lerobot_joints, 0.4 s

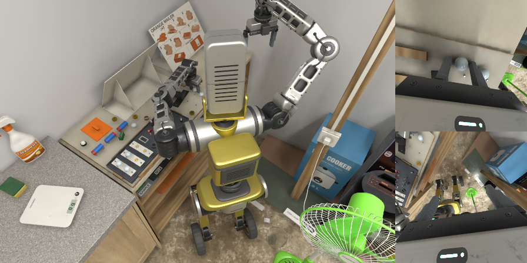R joints 164 43 -122 89 -39 115 -137, 317 -250 438, 0 0 -100, 0 -100 0, 110. L joints 78 -2 -77 42 -106 78 -8, 594 -19 26, 13 -16 -98, -77 -64 0, 42. Torso joints 378. Base. Camera -552 229 1088, 61 -13 -78, -27 -96 -6
{"right_j1.pos": 164.4, "right_j2.pos": 43.1, "right_j3.pos": -121.6, "right_j4.pos": 89.3, "right_j5.pos": -39.4, "right_j6.pos": 115.3, "right_j7.pos": -137.2, "right_grip.pos": 100, "left_j1.pos": 78.1, "left_j2.pos": -1.6, "left_j3.pos": -76.7, "left_j4.pos": 42.2, "left_j5.pos": -106.1, "left_j6.pos": 78.4, "left_j7.pos": -8.0, "left_grip.pos": 39, "t1.pos": 378.2, "forward.pos": 0.0, "left.pos": 0.0, "turn_left.pos": 0.0}

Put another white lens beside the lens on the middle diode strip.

{"right_j1.pos": 164.4, "right_j2.pos": 43.1, "right_j3.pos": -121.6, "right_j4.pos": 89.3, "right_j5.pos": -39.4, "right_j6.pos": 115.3, "right_j7.pos": -137.2, "right_grip.pos": 100, "left_j1.pos": 78.2, "left_j2.pos": -1.6, "left_j3.pos": -76.7, "left_j4.pos": 42.3, "left_j5.pos": -106.1, "left_j6.pos": 78.5, "left_j7.pos": -8.0, "left_grip.pos": 0, "t1.pos": 378.2, "forward.pos": 0.0, "left.pos": 0.0, "turn_left.pos": 0.0}
